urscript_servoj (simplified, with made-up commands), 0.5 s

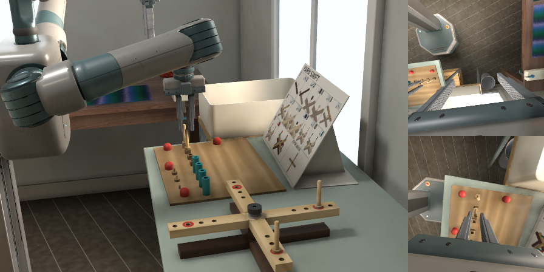R joints 104 -3 -103 96 -77 75 5, 492 144 99, 0 0 -100, 100 0 0, 23. L joints 2 118 13 103 121 -97 18, 425 542 345, 0 0 -100, 0 100 0, 128. Torso joints 623. Base. Camera 267 -1494 673, 16 93 -34, 98 -18 -4
right: servoj([1.8222, -0.0473, -1.7972, 1.6706, -1.3418, 1.3147, 0.0868])
right: rq_move(208)
left: servoj([0.0297, 2.0631, 0.2328, 1.7950, 2.1121, -1.6912, 0.3106])
left: rq_move(0)
set_torso([0.623])
set_base([0.000, 0.000, 0.0000])

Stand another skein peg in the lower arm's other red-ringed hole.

right: servoj([1.7912, -0.0516, -1.8231, 1.6740, -1.3766, 1.2906, 0.0976])
set_base([0.000, 0.000, 0.0001])
